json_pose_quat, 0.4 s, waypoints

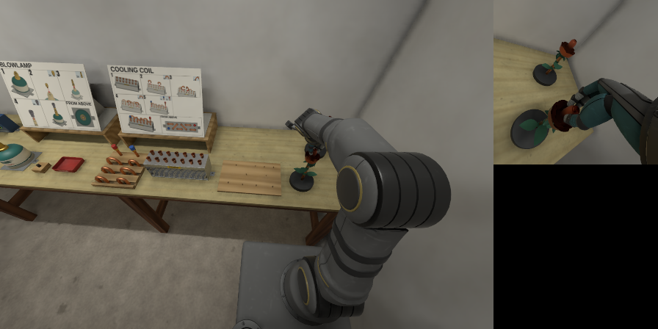R 492 -54 218, 0 0 -100, 59 -81 0, 14, tips 12 26 104, 20 52 106, 5 54 106. Camera 14 165 731, 61 5 -79, 8 -100 0
{"arm": {"position": [0.492, -0.054, 0.218], "rotation": [0.002, -0.951, -0.309, 0.000], "gripper": 0.014, "thumb": [0.012, 0.026, 0.104], "index": [0.020, 0.052, 0.106], "middle": [0.005, 0.054, 0.106]}}

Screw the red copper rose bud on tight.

{"arm": {"rotation": [-0.004, -0.981, 0.195, -0.001], "gripper": 0.000, "thumb": [0.013, 0.034, 0.102], "index": [0.019, 0.047, 0.104], "middle": [0.005, 0.048, 0.104]}}
